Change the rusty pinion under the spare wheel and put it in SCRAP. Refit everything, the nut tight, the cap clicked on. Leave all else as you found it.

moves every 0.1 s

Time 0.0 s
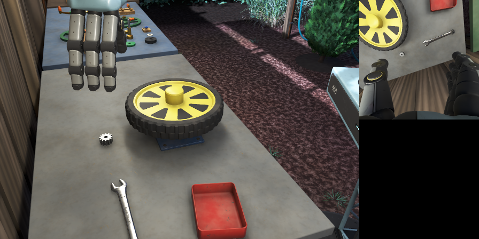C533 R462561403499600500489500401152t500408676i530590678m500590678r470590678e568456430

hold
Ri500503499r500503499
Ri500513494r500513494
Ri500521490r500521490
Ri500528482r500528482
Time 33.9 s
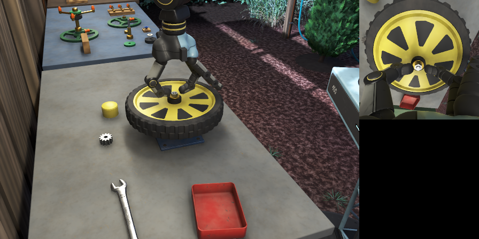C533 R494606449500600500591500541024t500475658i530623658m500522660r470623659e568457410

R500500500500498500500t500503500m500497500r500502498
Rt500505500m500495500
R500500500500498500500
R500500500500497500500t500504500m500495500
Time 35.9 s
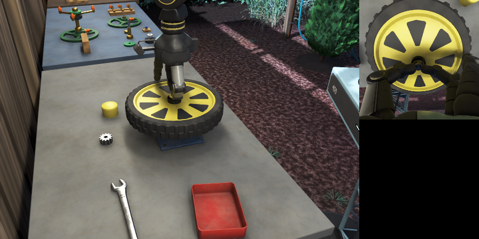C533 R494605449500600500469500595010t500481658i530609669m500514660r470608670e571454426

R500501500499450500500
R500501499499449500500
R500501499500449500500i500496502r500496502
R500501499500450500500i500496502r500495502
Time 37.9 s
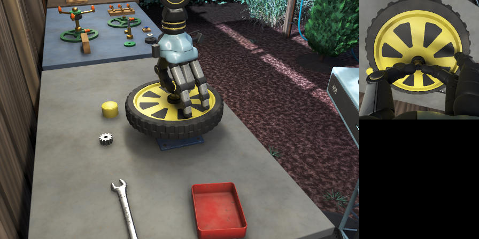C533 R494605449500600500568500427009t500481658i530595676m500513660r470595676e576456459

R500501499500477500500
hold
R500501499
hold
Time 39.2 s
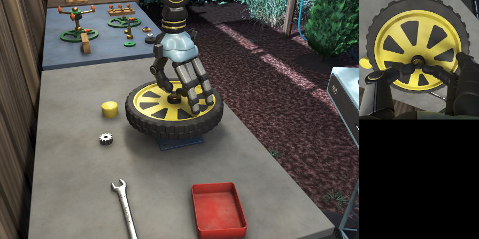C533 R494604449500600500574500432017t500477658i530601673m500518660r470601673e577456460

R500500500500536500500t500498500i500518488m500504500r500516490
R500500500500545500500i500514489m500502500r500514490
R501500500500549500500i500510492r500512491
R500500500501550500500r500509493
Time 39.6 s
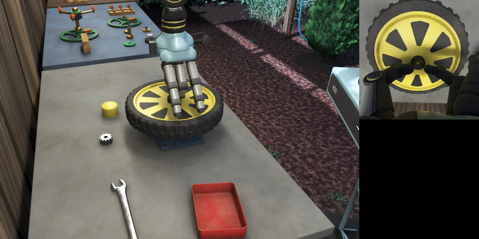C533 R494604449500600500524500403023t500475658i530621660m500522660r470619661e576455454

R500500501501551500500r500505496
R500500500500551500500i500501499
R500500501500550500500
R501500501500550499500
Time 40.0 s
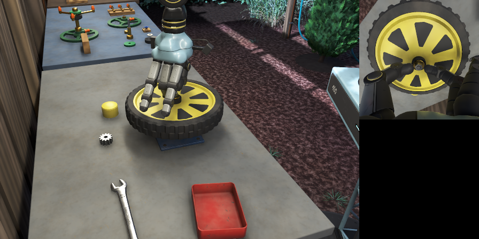C533 R494605449500600500454500411023t500475658i530624657m500522660r470624657e575454447

R500500500501550499500
R500501500501550500500
R500501500501549500500
R501500500500548500500
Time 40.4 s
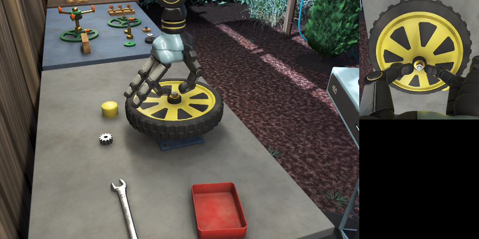C533 R494605449500600500411500455023t500475658i530625657m500522660r470624657e574453441

R500500501500548500500
R500500501501548500500
R500500500501548500500
R500500499500548500500
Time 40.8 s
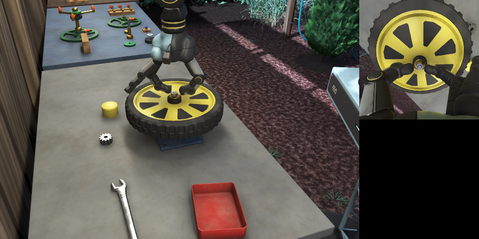C533 R494605449500600500404500530023t500475658i530625657m500522660r470624657e573453435

R501500500500549500500
R500501501501549500500
R500501500501550500500
R500500500501550500500
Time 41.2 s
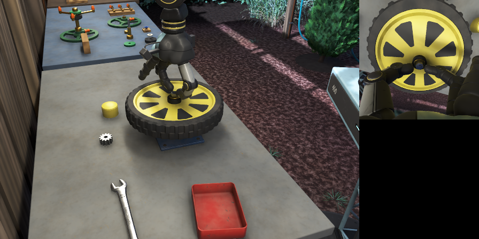C533 R494605449500600500446500584023t500475658i530625657m500522660r470624657e572454429

R501500501500550500500
R500500500500550500500
R500500500501551500500
R500500500501550500500
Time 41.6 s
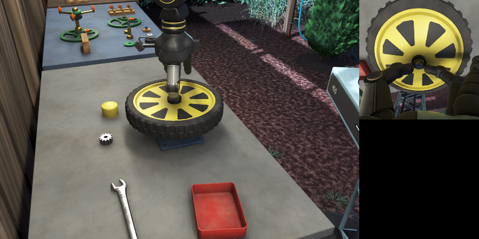C533 R494605449500600500515500599023t500475658i530625657m500522660r470624657e570454422

R500500500501550501500
R500501501501550501500
R500500500501551500500
R500500500500547500500
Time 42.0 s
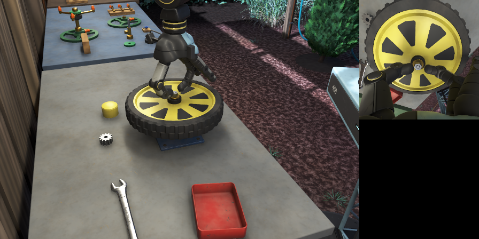C533 R495605449500600500576500565023t500475658i530625657m500522660r470624657e569456415

R499500500500530500500
R500500501500512500500
hold
hold
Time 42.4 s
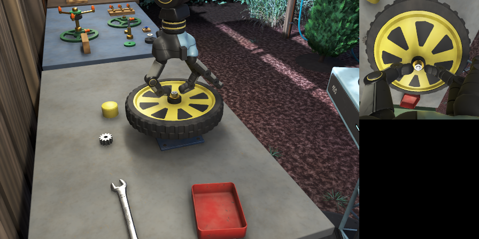C533 R494605449500600500591500541023t500475658i530625657m500522660r470624657e568457412

hold
R500500500500498500500t500504500m500497500
Rt500505500m500495500
R500500500500498500500t500505500
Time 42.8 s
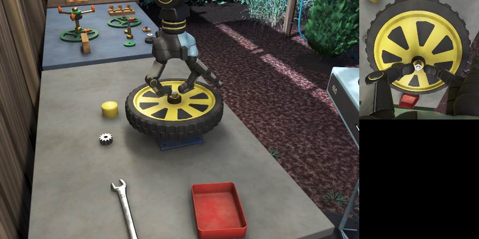C533 R494605449500600500590500543017t500478658i530625657m500519660r470624657e568457412

R500500500500497500500t500504500m500495500
R500500500500497500500t500503500m500495500
R500500500500498500500t500503500m500495500
R501500500500498500500t500498500m500495500
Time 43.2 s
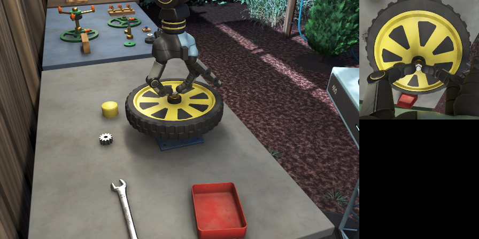C533 R494605449500600500589500546010t500481659i530625657m500515660r470624657e568456412

R501500500500497500500t500500499m500499499
Rt500502498i500498502m500497498r500499501
R500501500500496500500t500504498i500494505m500496498r500496503
R500501500500487500500i500493506m500495498r500494505
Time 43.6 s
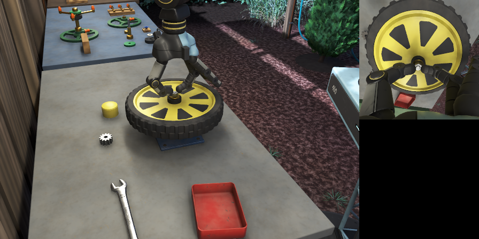C533 R494605449500600500586500551010t500480658i530622660m500514660r470622660e569456413

R500500501500475500500t500505498i500493506m500494497r500493506
R499500501500463500500i500492506r500492506
R499501501500455500500t500506497i500492506m500493496r500492506
R499501500500450500500i500492506m500492496r500493505
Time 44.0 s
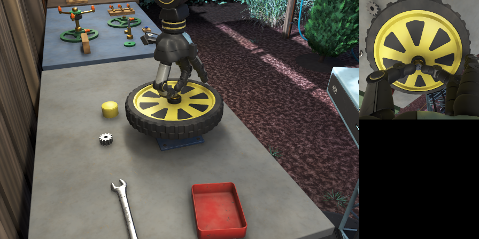C533 R494605450500600500547500588010t500481658i530613667m500514660r470613666e570455418

R499501500500449499500i500492505r500492505
R500501500499449499500i500493505m500491496r500492505
R500501500499450500500i500496503r500492505
R500501500499450500500i500496502r500493504
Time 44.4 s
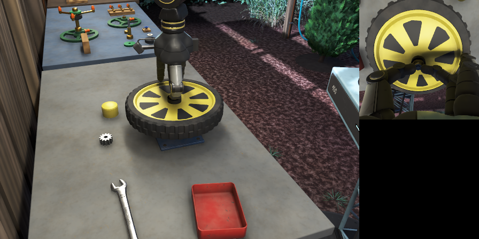C533 R494605450500600500477500597010t500481658i530606671m500514660r470604672e571454425

R500501499500450500500i500501499r500494503
R500501499500449500500
R500501499499449500500i500498501r500496502
R500501499499450499500r500496502
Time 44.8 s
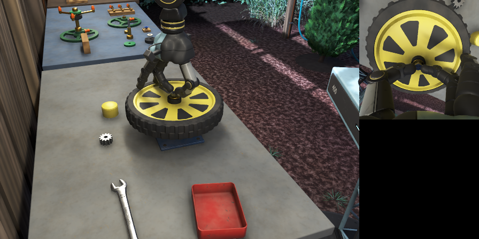C533 R493605449500600500419500558010t500481658i530605672m500514660r470599675e572454431

R500501499499450499500
R500501499500450500500
R500501499499449500500i500497501r500498500
R501501498499449500500
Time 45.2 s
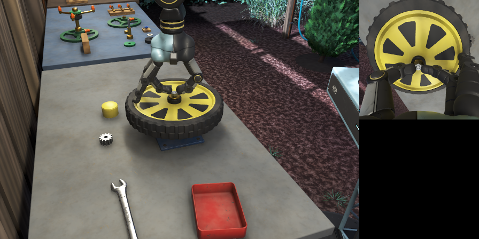C533 R493605449500600500400500491009t500481658i530601674m500514660r470595676e573454438

R501501499499450500500
R501501499500450500500i500496502
R501501499500450500500
R501501499500449500500
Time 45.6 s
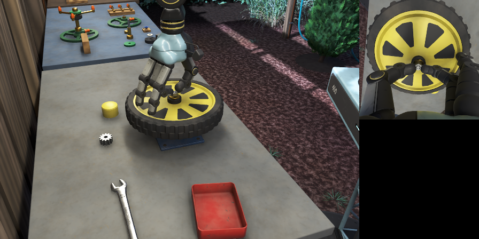C533 R493605449500600500431500428009t500481658i530597676m500514660r470595676e574454444

R501501499499449500500
R501501499499450500500
R501501499499450500500
R502501499500450500500
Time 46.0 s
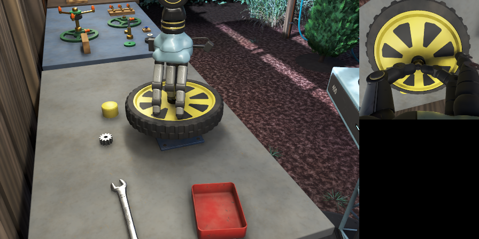C533 R494605449500600500495500400009t500481658i530596676m500513660r470595676e575454451

R501501499500450500500
R501501499500450500500
R501501500499449500500
R501501500499449500500
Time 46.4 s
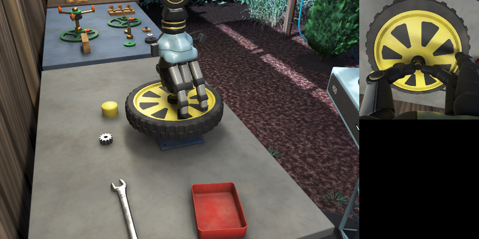C533 R494605449500600500562500421009t500480658i530596676m500513660r470595676e576456458

R501501500500458500500
R500501499500477500500
R500501499
hold
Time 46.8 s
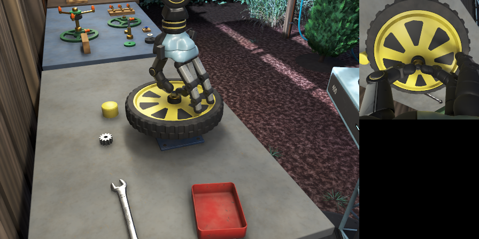C533 R494605449500600500582500443009t500480658i530596676m500513660r470595676e577457462

hold
R500501499500502500500t500503499m500495498
R500500499500504500500t500501500m500499500
R500499499500505500500t500499500m500501500
R500499499500504500500
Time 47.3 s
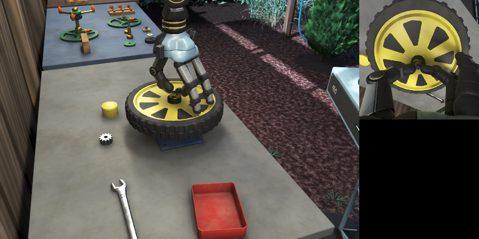C533 R494605449500600500580500440010t500480658i530596676m500513660r470595676e577456462

R500499500500504500500t500498500m500502500
R500499500500506500500m500502500
R500499501500514499500t500495500i500505497m500506500r500505498
R500499500500525499500i500516491m500508500r500515492
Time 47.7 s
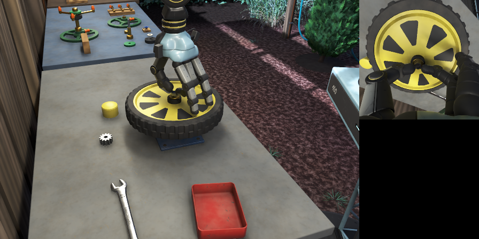C533 R494604449500600500573500432014t500478658i530597676m500516660r470596675e577456461

R500500500500537500500t500497500i500517490r500517491
R500500500501545500500i500518488m500504500r500516490
R501500500501549500500i500514490r500514490
R500500500500551500500i500511491r500512491
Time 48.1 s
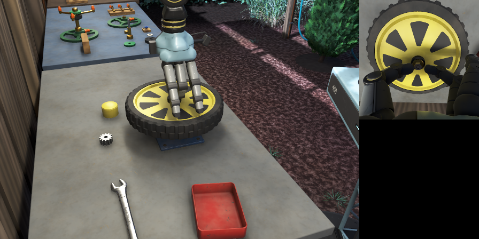C533 R494604449500600500523500403024t500475658i530617663m500522660r470614665e576455454

R500501500500551500500i500507494r500509493
R500500501500550500500r500506495
R500500500501550500500i500502498
R501500500501551500500
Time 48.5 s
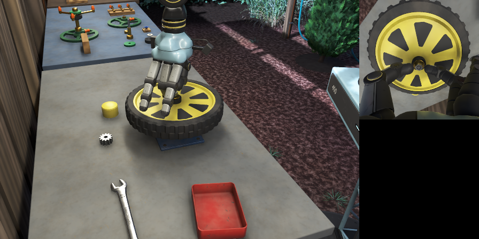C533 R494604449500600500453500412024t500475658i530624658m500522660r470624657e575454447

R500501500500550499500
R500501500500549500500
R500500501500549500500
R501500500501549500500
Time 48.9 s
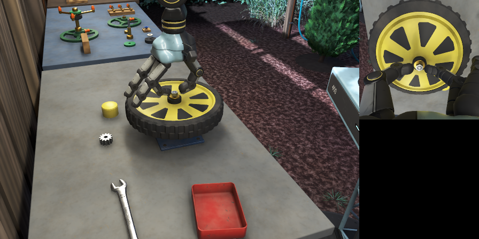C533 R494605449500600500407500464024t500475658i530624657m500522660r470624657e574453441

R500500500501548500500
R500501500500548500500
R500500500500548500500
R500500500500548500500
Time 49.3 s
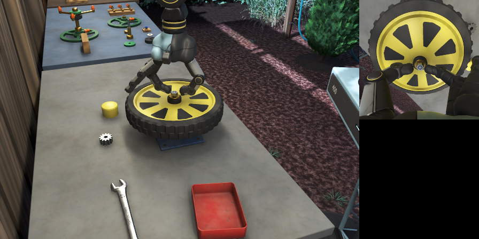C533 R494605449500600500405500531024t500475658i530624657m500522660r470624657e573453435

R500500500501548500500
R500500500501548500500
R500500500500548500500
R500501500500549500500
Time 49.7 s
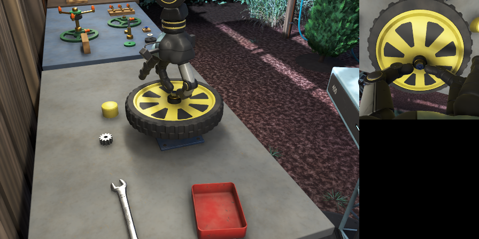C533 R494605449500600500446500584024t500475658i530624657m500522660r470624657e572454429

R501501501501550500500
R500500500501550500500
R500500500501550500500
R500500500500551500500
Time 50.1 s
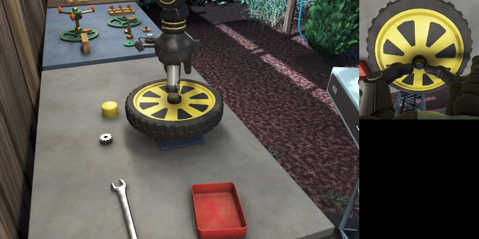C533 R494605449500600500514500599024t500475658i530624657m500522660r470624657e571454422

R500500500500551500500
R500500500501550501500
R500500500501550500500
R500500500501547500500
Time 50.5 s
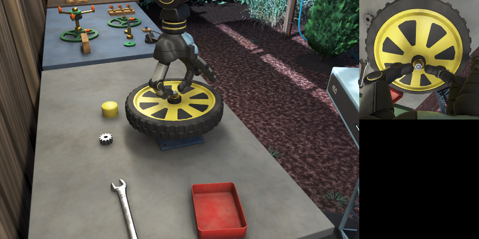C533 R495605449500600500576500565024t500475658i530624657m500522660r470624657e569456415

R499500501500530500500
R500500500500512500500
hold
R500500500
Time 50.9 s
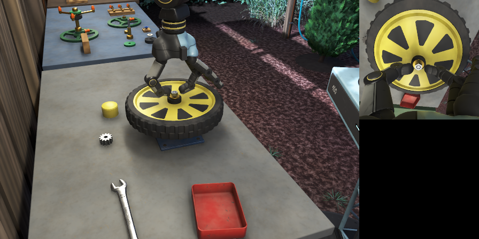C533 R494605449500600500591500541024t500475658i530624657m500522660r470624657e569456412

hold
R500500501500499500500t500504500m500497500
R500500500500498500500t500505500m500495500
R500500500500497500500t500505500
Rt500504500m500495500
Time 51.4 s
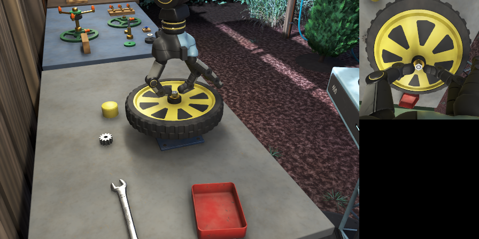C533 R494605449500600500590500544017t500479658i530624657m500519660r470624657e568456412

R500500500500498500500t500503500m500495500
R500500500500498500500t500503500m500495500
R501500500500497500500t500499499m500495500
R501500500500497500500t500500499i500500501m500498499r500499501
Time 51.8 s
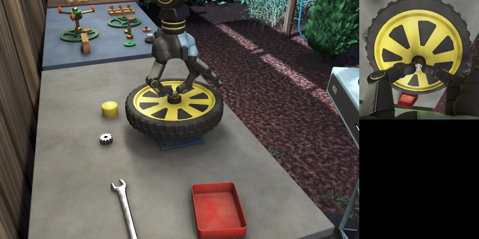C533 R494605449500600500588500547011t500481659i530624657m500515661r470624657e569456413

R500500500500497500500t500502498i500496504m500496497r500496504
R500500500500498500500i500494505r500494505
R500500500500492500500t500504499i500493506m500495498r500493506
R500500500500482500500i500493505r500492506
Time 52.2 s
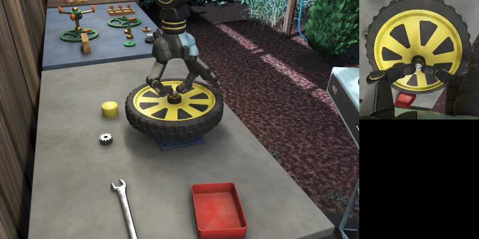C533 R494605449500600500586500552010t500481658i530619662m500514660r470619661e569456413

R499501500500469500500i500492506m500494498r500492506
R499501500500458500500t500505498i500492506m500493497r500492506
R499501500500452500500i500492505m500492496r500492505
R499501500499450500500i500492505m500491496r500492505
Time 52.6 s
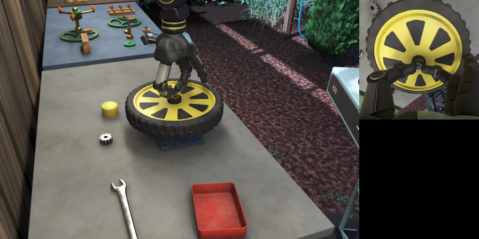C533 R494605449500600500547500588010t500481658i530611668m500515660r470610668e570455419

R499501500499449500500t500505497i500492505m500491495r500492505
R499501500500449500500i500492505r500492505
R499501500500449500500i500492504r500492504
R499501499500449499500
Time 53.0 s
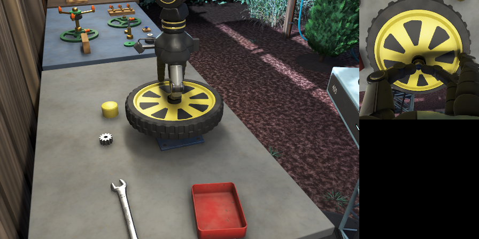C533 R494605449500600500478500597010t500482658i530601674m500515660r470601674e571454426

R499501499499449499500
R499501499499449500500t500505498i500496502r500496501
R499501499499449500500
R499501498500449500500
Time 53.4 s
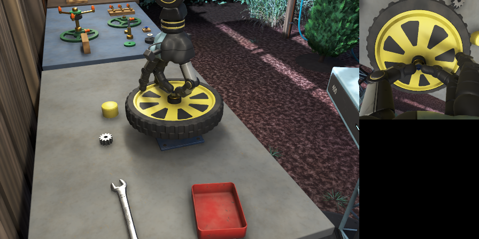C533 R494605449500600500419500559010t500481658i530596676m500514660r470595676e572454432

R499502498500450500500
R500502498499450500500
R500502498499449500500
R500502498499449500500
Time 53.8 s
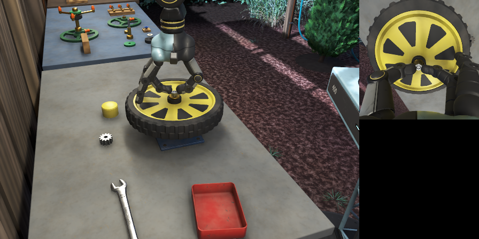C533 R493605449500600500400500491010t500481658i530595677m500514660r470594676e573453439

R500502498500450500500
R500502498500450500500
R501502498500449500500
R501502498499449500500
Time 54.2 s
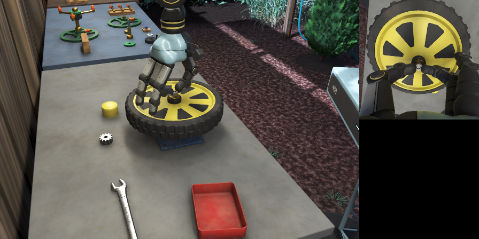C533 R494605449500600500431500428010t500481658i530595677m500514660r470594676e574454445

R501502498499449499500
R501502498499449499500
R501502498500450500500
R501502498499450501500
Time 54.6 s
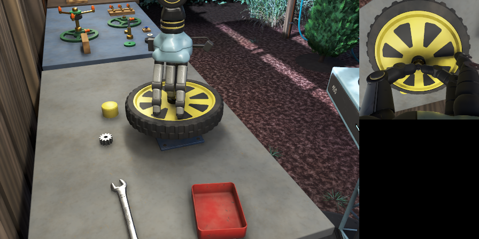C533 R494605449500600500495500400010t500481658i530595677m500514660r470594676e575455451

R501502498499449500500
R501502499499449500500
R501502499500449500500
R501502499500452500500
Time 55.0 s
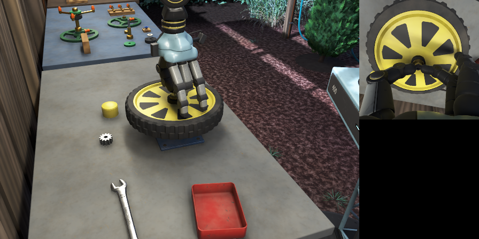C533 R494605449500600500562501421010t500481658i530595677m500514659r470594676e576456459

R501502499500467500500
hold
hold
hold
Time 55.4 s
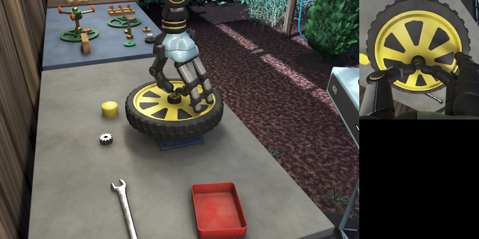C533 R494605449499600501582501443010t500481658i530595677m500514659r470594676e577457462

R500501498499502499500t500503499m500495498
R500500498499503499500t500501500m500499500
R500500499500504500500t500499500m500501500
R500499499500504500500
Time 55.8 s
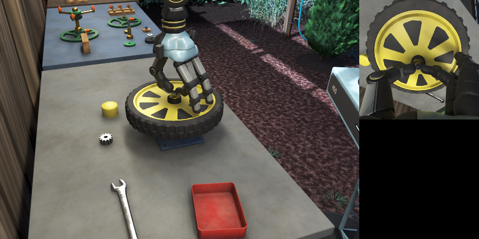C533 R494604449500600500580500440010t500480658i530595677m500514660r470594676e577457462

R501499499500504500500t500498500m500502500
R500499500500506500500t500498500m500502500
R500499500500515500500t500495500i500504498m500506500r500504498
R500500500500525500500i500516491m500507500r500514493
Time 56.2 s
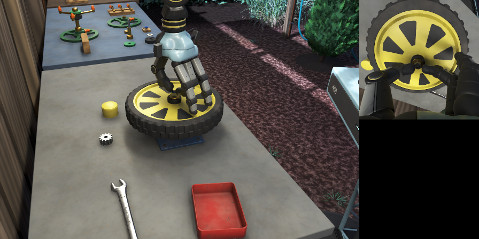C533 R494604449500600500570500428017t500477658i530596676m500517660r470596675e577456461

R500500500500537500500t500497499i500519489r500522487
R501500500501545500500t500499500i500519488r500521488
R500500500501550499500i500515489r500513491
R500501501500551499500i500512491r500509493
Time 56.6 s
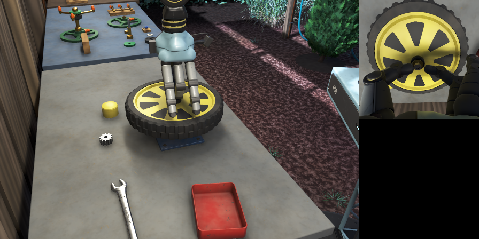C533 R494604448500600500513500401023t500475658i530618662m500522660r470619662e576455454

R500501501500550500500r500505495
R501500501500550500500i500504496r500505496
R500500500501550500500i500501499
R500500500501551500500r500505496
